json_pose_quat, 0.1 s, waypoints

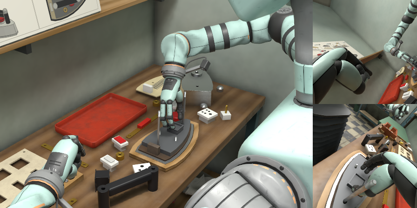R 460 -227 63, -24 -2 -97, -8 100 0, 40, tips 13 13 104, 20 66 105, 6 66 105. L 451 131 166, 34 -78 -53, -20 49 -85, 0, tips 18 -37 67, 15 -39 104, 5 -37 62. Base. Camera -43 596 650, 50 -72 -49, -82 -58 3
{"right": {"position": [0.460, -0.227, 0.063], "rotation": [0.120, 0.041, -0.992, 0.005], "gripper": 0.040, "thumb": [0.013, 0.013, 0.104], "index": [0.020, 0.066, 0.105], "middle": [0.006, 0.066, 0.105]}, "left": {"position": [0.451, 0.131, 0.166], "rotation": [0.099, -0.173, 0.856, -0.476], "gripper": 0.000, "thumb": [0.018, -0.037, 0.067], "index": [0.015, -0.039, 0.104], "middle": [0.005, -0.037, 0.062]}, "base": [0.000, 0.000, 0.000]}

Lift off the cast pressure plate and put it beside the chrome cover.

{"right": {"position": [0.461, -0.229, 0.038], "rotation": [0.119, 0.042, -0.992, 0.004], "index": [0.020, 0.067, 0.106]}, "left": {"rotation": [0.098, -0.174, 0.858, -0.473], "index": [0.015, -0.039, 0.105], "middle": [0.005, -0.036, 0.062]}}
